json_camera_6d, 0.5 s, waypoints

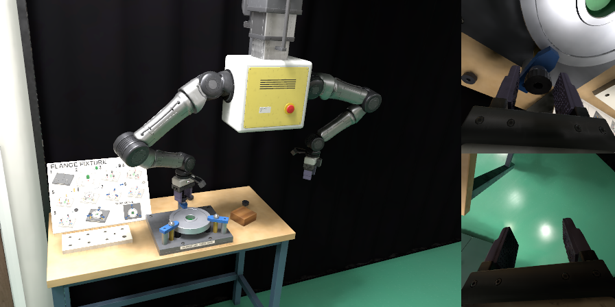R 397 106 1912, -7 93 36, 44 -30 85, 66. L -217 196 1725, -7 93 37, -64 24 -73, 50. Base. Camera 945, 7 -93 -37
{"right": {"position": [0.397, 0.106, 1.912], "rotation": [-0.894, -0.219, 0.391, 0.443, -0.297, 0.846], "gripper": 0.066}, "left": {"position": [-0.217, 0.196, 1.725], "rotation": [0.768, 0.287, -0.572, -0.636, 0.242, -0.733], "gripper": 0.050}, "base": [0.000, 0.000, 0.000]}

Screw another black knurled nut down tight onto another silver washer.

{"right": {"position": [0.397, 0.106, 1.912], "rotation": [-0.894, -0.219, 0.391, 0.443, -0.297, 0.846], "gripper": 0.066}, "left": {"position": [-0.211, 0.145, 1.748], "rotation": [0.884, 0.231, -0.406, -0.461, 0.296, -0.836], "gripper": 0.050}, "base": [0.000, 0.000, 0.000]}
